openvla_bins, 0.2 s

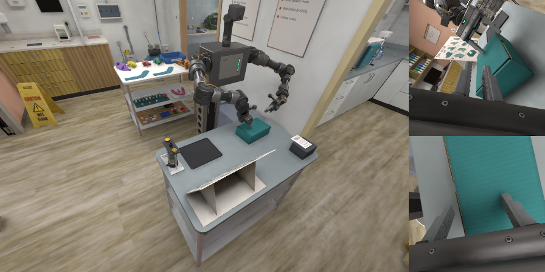R 311 -87 1252, 34 49 80, 57 57 -60, 80. L 483 -201 1318, -74 46 -49, -23 51 83, 18. Base. Camera 1659, 4 -75 -66

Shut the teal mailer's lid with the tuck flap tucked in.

129 128 128 137 125 133 186 128 128 128 128 128 128 42 128 128 128
